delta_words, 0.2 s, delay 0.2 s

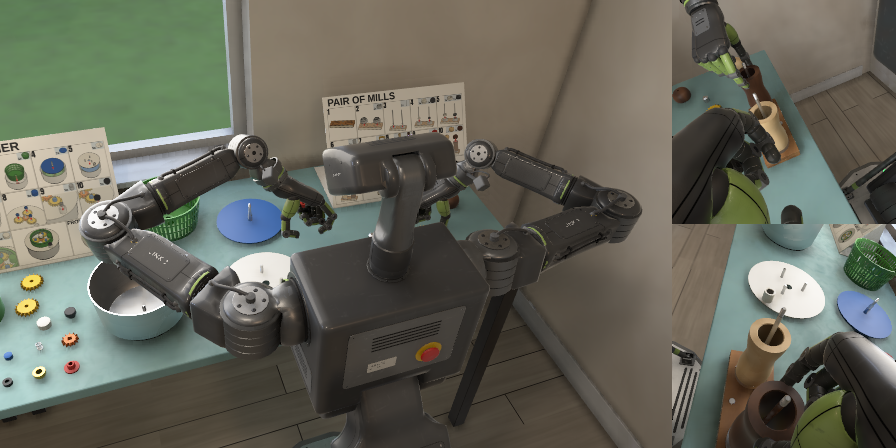R 265 931 1006, 0 97 -25, -100 0 0, 30, tips 16 16 124, 16 76 125, 6 45 62, -10 42 56, -22 42 51. L -3 861 901, 12 92 -36, -95 0 -32, 24, tips 17 -19 107, 17 -74 108, 7 -44 74, -10 -41 66, -21 -39 60. Base. Camera 1079, 4 67 74, 100 -6 0

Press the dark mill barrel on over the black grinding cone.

R down 10 tipaway 0 close 15t503532491i503468490m500500500r499499501l500500500 L right 0t500500500i500500500m500500500r500500499l500500500 B500500500
